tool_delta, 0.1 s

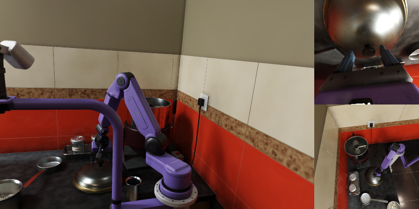R -253 576 1026, -10 94 33, -96 0 -28, 75. Camera 675, 2 24 97, 100 -7 0

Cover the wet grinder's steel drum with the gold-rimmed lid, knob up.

R500501505500500500500
